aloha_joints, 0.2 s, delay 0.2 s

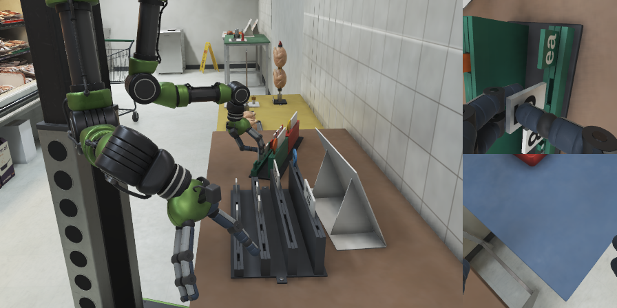R joints 47 1 104 49 -88 63, 493 -502 213, 51 -27 -81, -46 -89 0, 126, tips 0 -75 146, 12 74 147, -12 74 147. L joints 39 -20 106 -4 -91 -42, 342 373 68, 56 -3 -83, -83 4 -56, 0, tips 0 -11 134, 12 -23 150, -12 -23 150. Torso joints 838. Base. Camera 666 -1011 622, -27 89 -37, 96 28 -2
[0.676, -0.341, 1.856, -0.070, -1.592, -0.728, 0.00, 0.000, -0.011, 0.134, 0.012, -0.023, 0.150, -0.012, -0.023, 0.150, 0.820, 0.025, 1.815, 0.852, -1.537, 1.107, 1.00, 0.000, -0.075, 0.146, 0.012, 0.074, 0.147, -0.012, 0.074, 0.147, 0.838, 0.000, 0.000, 0.000]

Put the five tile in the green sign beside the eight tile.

[0.666, -0.334, 1.804, -0.079, -1.547, -0.722, 0.00, 0.000, -0.014, 0.131, 0.012, -0.018, 0.149, -0.012, -0.018, 0.148, 0.819, 0.025, 1.815, 0.852, -1.537, 1.107, 1.00, 0.000, -0.075, 0.146, 0.012, 0.074, 0.147, -0.012, 0.074, 0.147, 0.838, 0.000, 0.000, 0.000]
